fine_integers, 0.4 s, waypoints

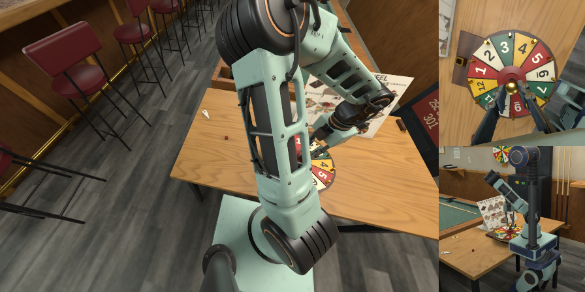R 350 -132 138, 0 0 -100, -83 -56 0, 31. Base. Camera -14 151 660, 50 12 -86, 24 -97 0
35022,-13240,13756,27754,-14670,31,3095,0,0,0

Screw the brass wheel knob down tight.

35030,-13253,13851,27473,-15113,92,4378,3,-10,-1
